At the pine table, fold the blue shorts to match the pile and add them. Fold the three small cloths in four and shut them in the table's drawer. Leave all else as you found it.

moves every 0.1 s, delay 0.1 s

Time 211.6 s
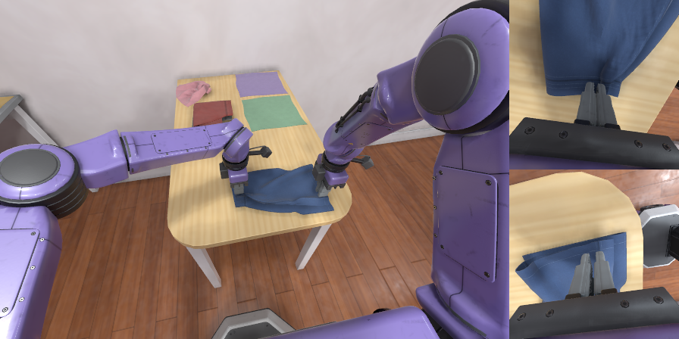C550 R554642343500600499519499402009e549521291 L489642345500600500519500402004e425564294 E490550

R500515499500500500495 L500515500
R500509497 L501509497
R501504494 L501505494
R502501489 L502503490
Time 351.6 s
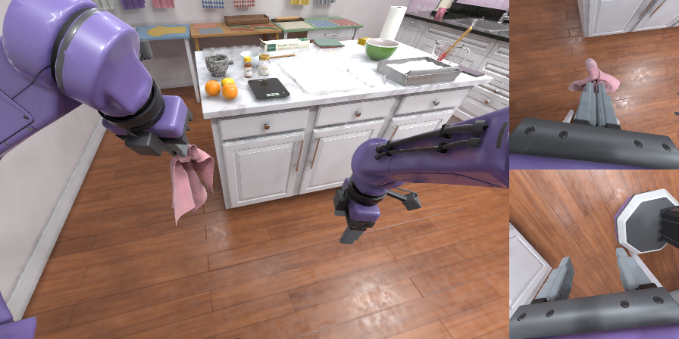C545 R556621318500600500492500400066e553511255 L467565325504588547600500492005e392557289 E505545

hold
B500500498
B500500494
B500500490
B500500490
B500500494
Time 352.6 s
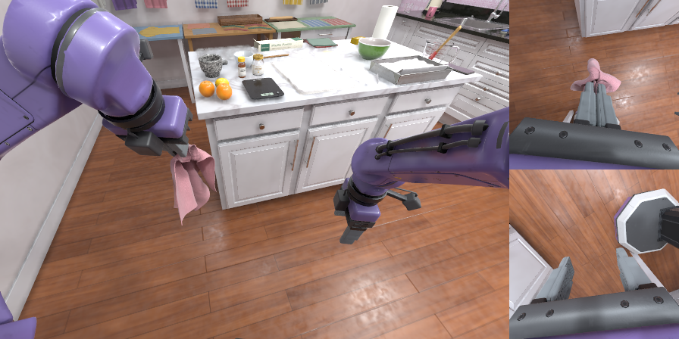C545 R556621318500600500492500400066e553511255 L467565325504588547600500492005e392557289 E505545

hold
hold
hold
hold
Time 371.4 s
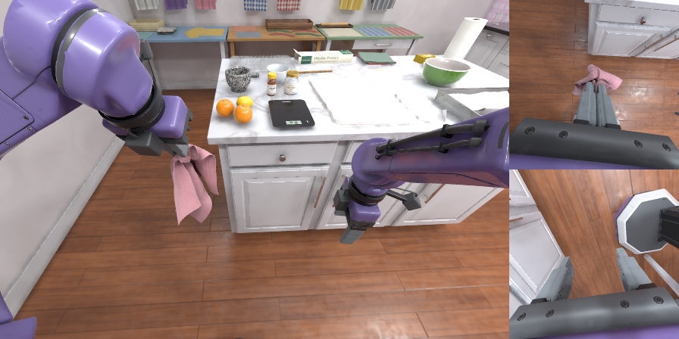C545 R556621318500600500492500400066e553511255 L467565325504588547600500492005e392557289 E505545

B536502564
L499500500 B540503571
R499500501 B543503575
B546503580
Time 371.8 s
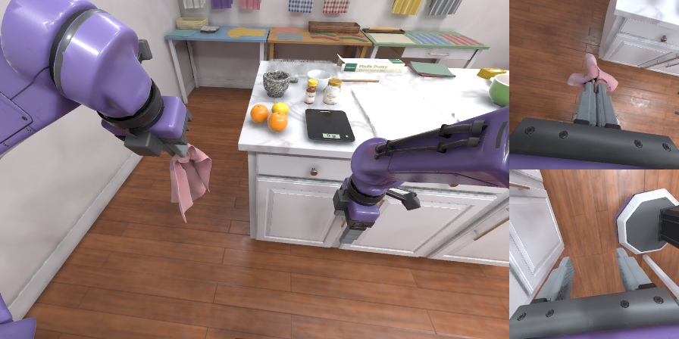C545 R556621318500600500492500400066e553511255 L467565325504588547600500492005e392557290 E505545

B548504583
B550504588
B550505589
B551505588
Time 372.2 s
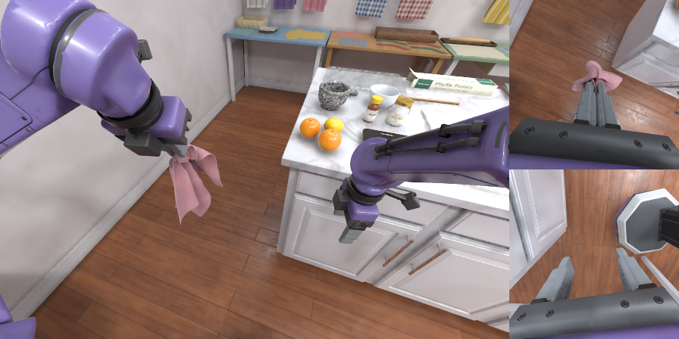C545 R556621318500600500492500400066e553511255 L467565325504588547600500492005e392557289 E505545

B550505587
B550504584
B548504582
L499499499 B547504580
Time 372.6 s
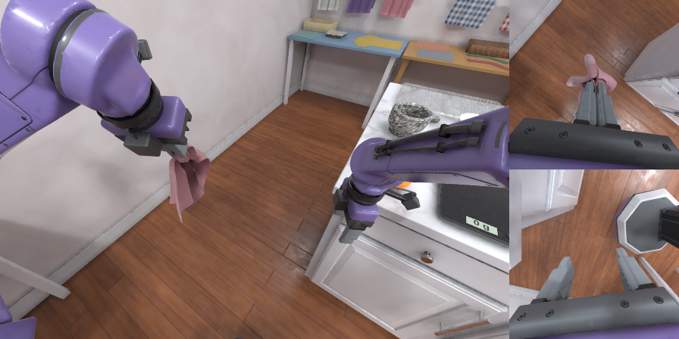C545 R556621318500600500492500400066e553511254 L467565325504588547600500492005e392557289 E505545

B544504576
B541503569
B537503563
B533503557
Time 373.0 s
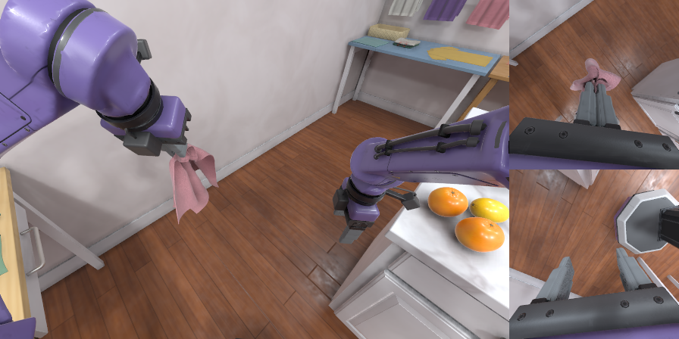C545 R556621318500600500492500400066e553511254 L466565325504588547600500492005e392557289 E505545

B529502549
L500500499 B524502539
R501500499 L501500499 B519502531
B514501525
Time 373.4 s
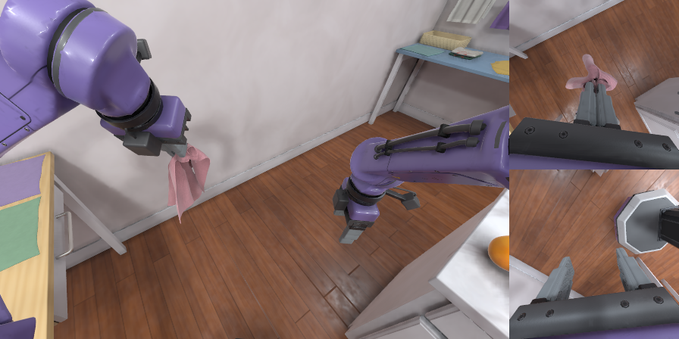C545 R556621318500600500492500400066e554511254 L467565325504588547600500492005e392557289 E505545

R501499498 B509501515
R501499498 L502499499
hold
hold
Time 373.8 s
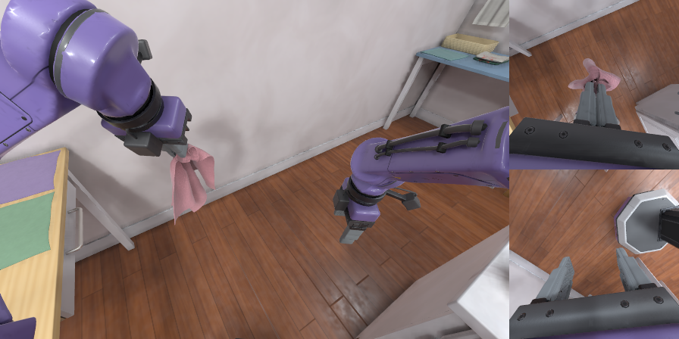C545 R556621318500600500492500400066e554511254 L467565325504588547600500492005e392557289 E505545

hold
hold
hold
hold
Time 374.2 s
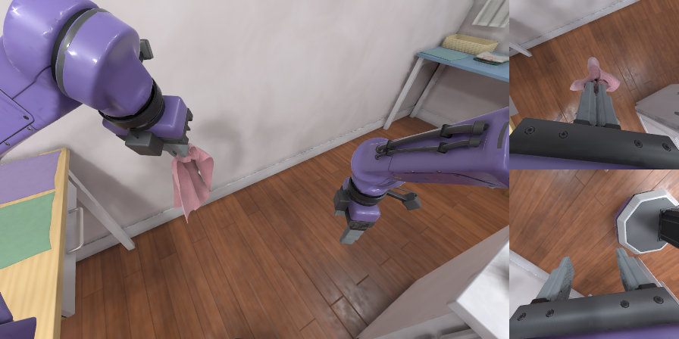C545 R556621318500600500492500400066e553511255 L467565325504588547600500492005e392557289 E505545

hold
hold
hold
hold
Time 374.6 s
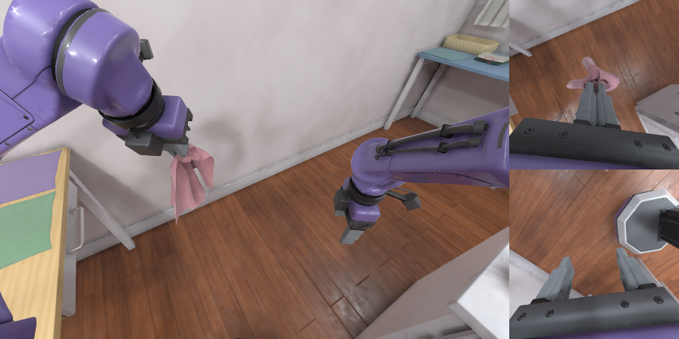C545 R556621318500600500492500400066e553511255 L467565325504588547600500492005e392557289 E505545

hold
hold
hold
hold
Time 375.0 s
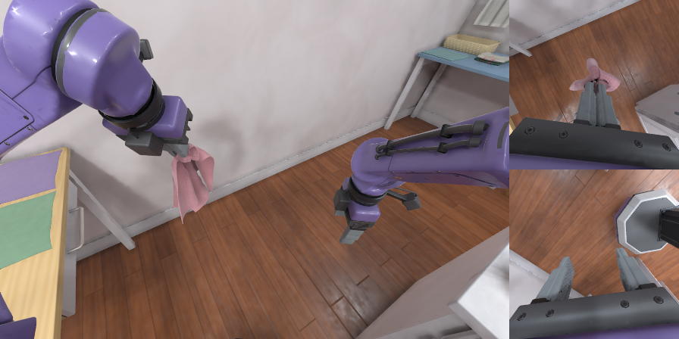C545 R556621318500600500492500400066e553511255 L467565325504588547600500492005e392557289 E505545

hold
hold
hold
hold
